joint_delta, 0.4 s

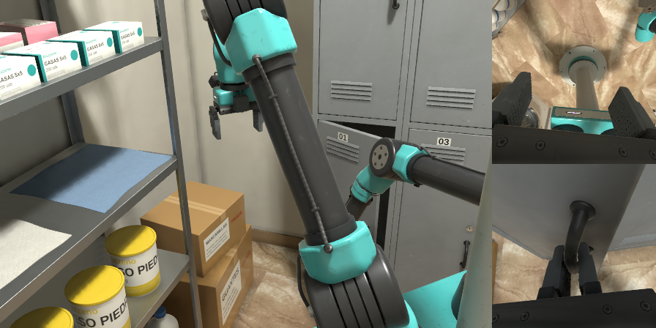R joints 8 92 73 49 -62 -27, 667 -290 472, 59 -60 -55, -71 -70 1, 13. L joints -20 22 107 -22 60 29, 556 177 1086, 0 0 -100, -5 -100 0, 94. Camera -443 561 1515, 83 -33 -44, -39 -92 -5

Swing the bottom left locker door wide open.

R424540436626478479515
